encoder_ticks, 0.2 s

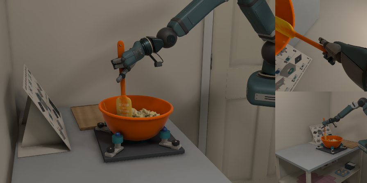R joints -43 30 98 -19 -81, 606 471 325, 94 6 -34, -10 99 -7, 0, tips 65 96 79, 23 46 57, 5 45 54. Torso joints 712. Base. Camera 29 1611 606, 36 -89 -28, -93 -38 0
1556,2394,3159,1827,1126,0,65,96,79,23,46,57,5,45,54,712,0,0,2048

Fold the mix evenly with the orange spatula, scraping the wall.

1525,2451,3091,1857,1110,0,64,96,79,23,48,55,5,48,52,712,0,0,2048
